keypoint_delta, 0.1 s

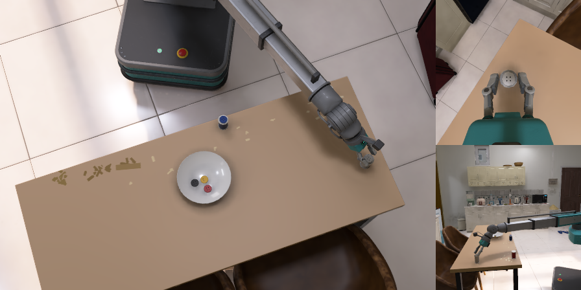R 457 1838 556, 54 74 -40, -60 0 -80, 33. Camera 2656, 0 95 31, 100 1 0

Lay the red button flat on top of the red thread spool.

R500499500503500504496501495
